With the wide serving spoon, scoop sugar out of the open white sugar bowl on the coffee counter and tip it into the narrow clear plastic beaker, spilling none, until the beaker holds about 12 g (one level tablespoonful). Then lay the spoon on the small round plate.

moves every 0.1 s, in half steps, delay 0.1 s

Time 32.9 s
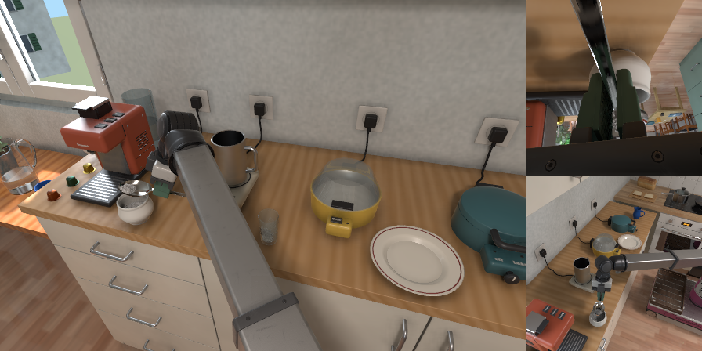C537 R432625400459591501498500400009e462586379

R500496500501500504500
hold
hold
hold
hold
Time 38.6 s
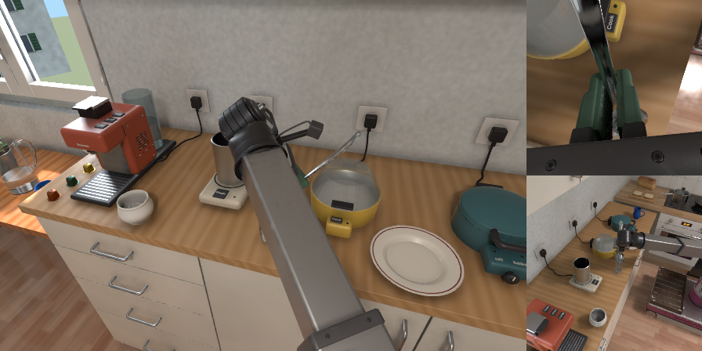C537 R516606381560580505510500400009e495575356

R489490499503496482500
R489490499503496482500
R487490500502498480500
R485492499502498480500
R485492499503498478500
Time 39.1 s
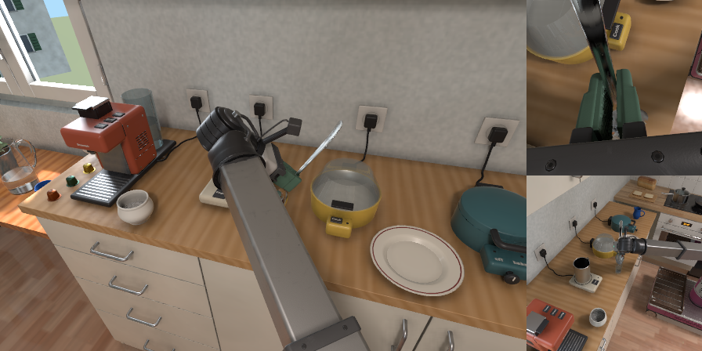C537 R512604381572568509513500401009e486578355

R484492497505500475500
R480490498505500475500
R482490497502500479500
R489492497501500483500
R493496498501500489500
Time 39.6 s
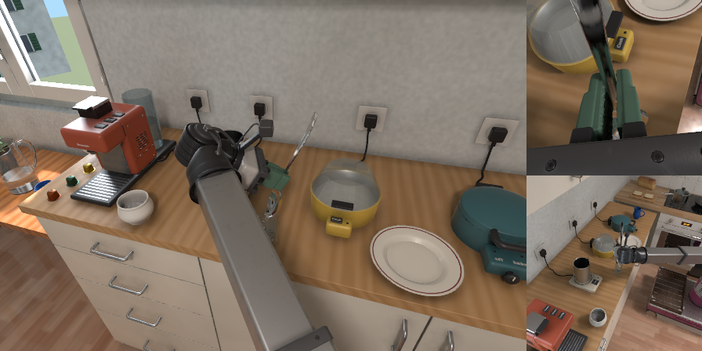C537 R507602381585552512514500401009e476584353

hold
hold
hold
hold
hold
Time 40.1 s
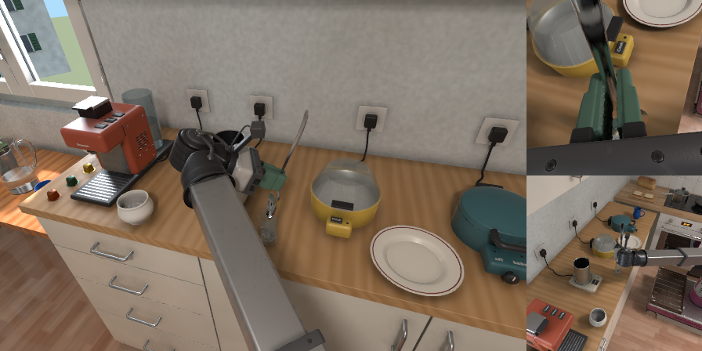C537 R506602380587547512514500401009e474585353

R504498501
hold
hold
hold
R502494499
R502488499
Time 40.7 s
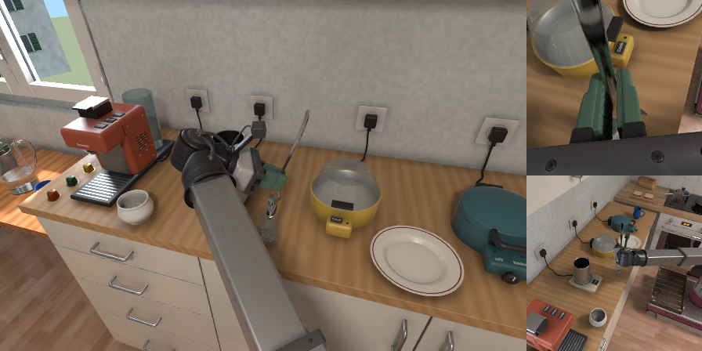C537 R506602380587547512514500401009e475586353

R503474501
R497462503
R475458508501496496500
R448460514501490491500
R421468521503486489500
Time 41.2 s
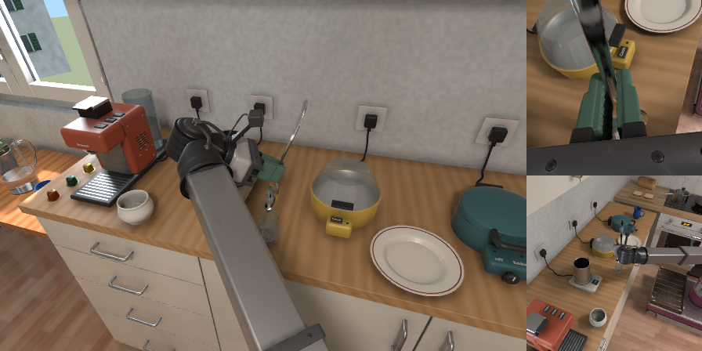C537 R504596381588547513515499401009e472580354

R404476527503486491500
R395486527503488491500
R393492528503490491500
R393496528503490491500
R393496528501490491500
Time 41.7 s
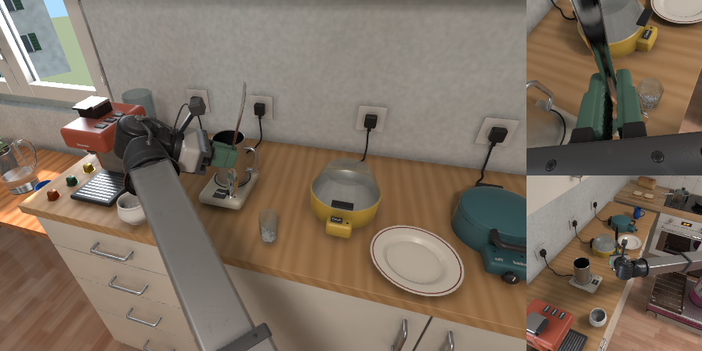C537 R479591388590538524526500403009e448579356

R395500525501492491500
R395502525504494492500
R395502525504496492500
R395502525502496493500
R395506525501498491500
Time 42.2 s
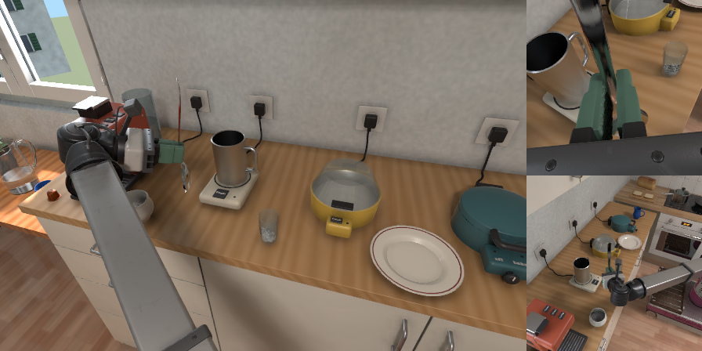C537 R450592395591530530532500405009e420583360

R396510523503498491500
R402514521503500491500
R411516518504500492500
R431520516504502492500
R451522509502502493500
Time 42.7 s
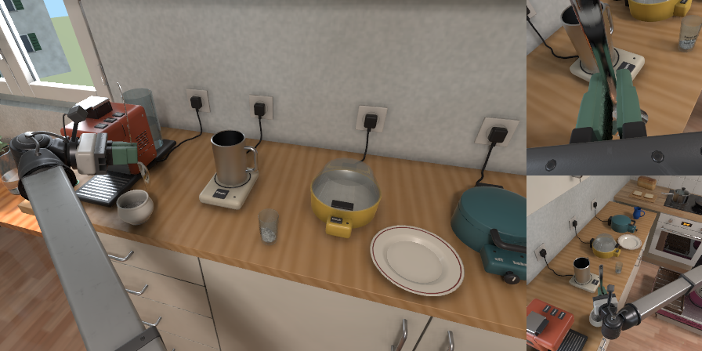C537 R423595401592522532533500406009e394589366

R472516505
R490508501
hold
R503498501
hold
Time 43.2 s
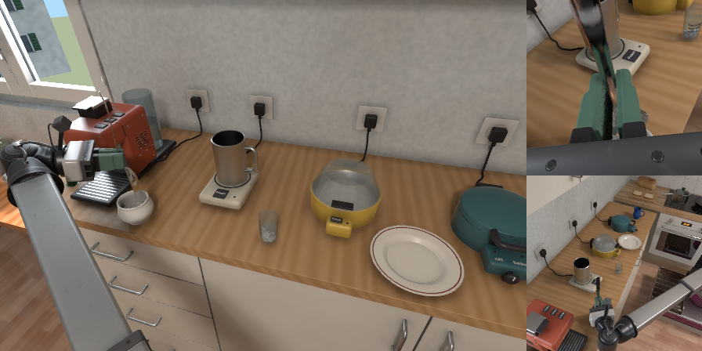C537 R415600402593518531532500405009e386595368

hold
R502508499
R502522499
R502536499
R502542499
R502542499
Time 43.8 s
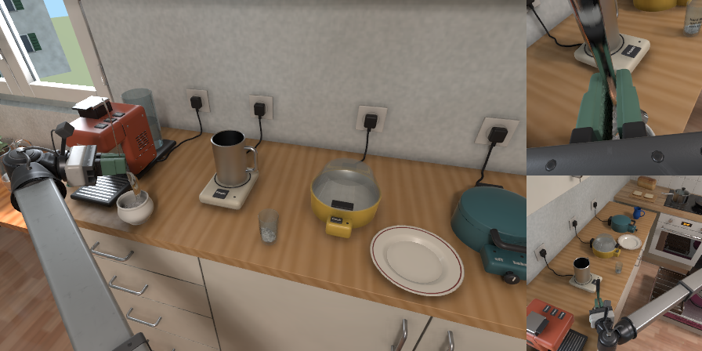C537 R415604402593519531532500405009e386599368

R502538499
R503532501
R504526501499500503500
R509518501496500514500
R514510504493500523500
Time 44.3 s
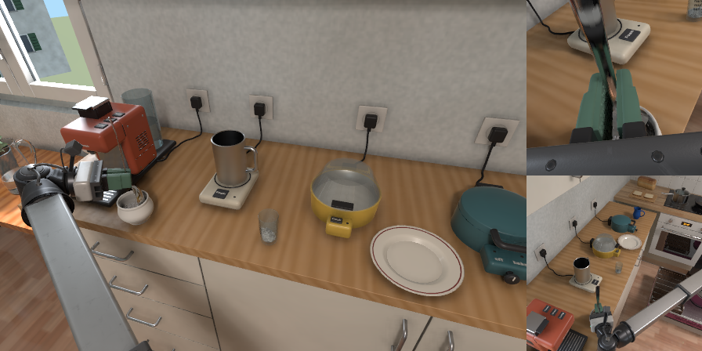C537 R415615402593519531532500405009e386608368

R518504505489500531500
R518504505488500535500
R518506505489500537500
R516506505488500535500
R516508505488502535500
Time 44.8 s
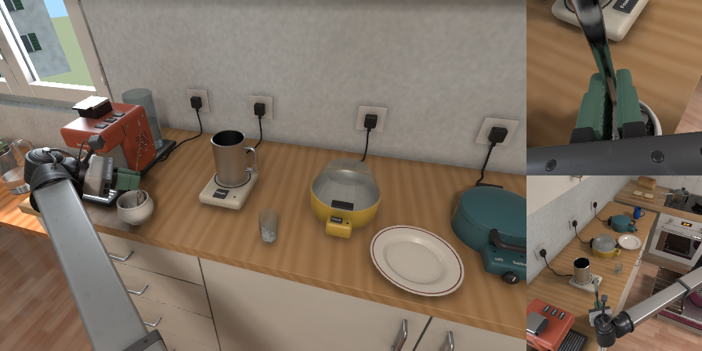C537 R419618403584546528532500405009e394599370

R516512505488502535500
R516512505488502535500
R516512503488502535500
R515512501489502533500
R513514500491504530500
